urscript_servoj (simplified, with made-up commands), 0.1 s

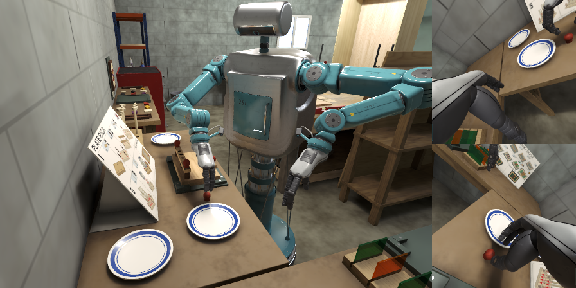R joints 66 6 -72 83 47 -63 16, 501 100 67, 0 0 -100, 57 82 0, 35, tips 15 22 124, 24 72 125, 6 72 125. L joints 34 94 -48 134 44 -48 61, 401 369 106, 0 0 -100, -100 0 0, 96, tips 15 12 123, 21 -106 124, 4 -106 125. Torso joints 288. Base. Camera 1000 613 516, -67 -63 -39, -69 72 1
right: servoj([1.1594, 0.1069, -1.2481, 1.4531, 0.8209, -1.1001, 0.2728])
right: rq_move(161)
right: set_thumb([0.015, 0.022, 0.124])
right: set_index([0.024, 0.072, 0.125])
right: set_middle([0.006, 0.072, 0.125])
left: servoj([0.5940, 1.6460, -0.8409, 2.3344, 0.7593, -0.8386, 1.0644])
left: rq_move(0)
left: set_thumb([0.015, 0.012, 0.123])
left: set_index([0.021, -0.106, 0.124])
left: set_middle([0.004, -0.106, 0.125])
set_torso([0.288])
set_base([0.000, 0.000, 0.0000])

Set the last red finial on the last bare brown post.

right: servoj([1.1238, 0.1060, -1.2634, 1.4239, 0.7963, -1.0563, 0.2599])
right: set_thumb([0.015, 0.021, 0.124])
right: set_index([0.024, 0.072, 0.126])
right: set_middle([0.006, 0.071, 0.126])
